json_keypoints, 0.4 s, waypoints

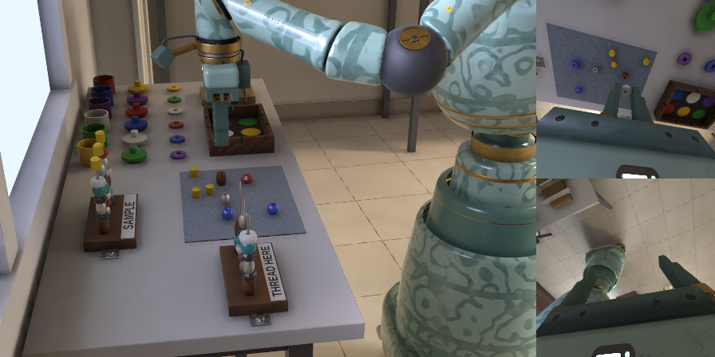R 334 -307 276, 0 0 -100, 0 -100 0, 110. L 552 296 88, 1 0 -100, 12 -99 0, 19. Camera 501 1329 520, -2 -90 -44, -100 2 -1
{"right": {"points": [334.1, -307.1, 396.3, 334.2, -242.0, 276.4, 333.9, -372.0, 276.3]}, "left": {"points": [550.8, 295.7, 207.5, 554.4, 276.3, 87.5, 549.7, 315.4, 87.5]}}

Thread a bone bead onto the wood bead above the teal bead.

{"right": {"points": [333.8, -306.8, 396.5, 334.0, -241.8, 276.5, 333.8, -371.8, 276.5]}, "left": {"points": [540.0, 378.2, 261.7, 541.7, 368.2, 141.7, 539.3, 388.3, 141.7]}}
